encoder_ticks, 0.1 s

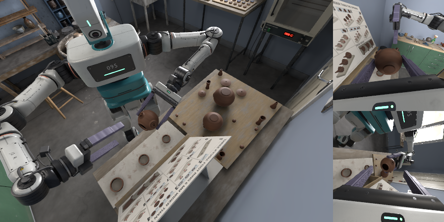R joints 104 31 -103 61 -12 92 -165, 474 -60 338, -45 79 -42, 2 48 88, 114. L joints 81 77 -88 138 86 -15 -161, 416 69 266, 45 -84 -30, -77 -54 35, 95. Torso joints 367. Base. Camera 766 70 836, -53 13 -84, 37 93 -9
3233,2405,880,2738,1913,3099,175,114,2971,2925,1051,3620,3027,1882,219,95,367,0,0,2048

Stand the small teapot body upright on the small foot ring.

3234,2406,880,2739,1913,3099,175,114,2841,2865,1136,3596,2811,1975,347,85,367,0,0,2048
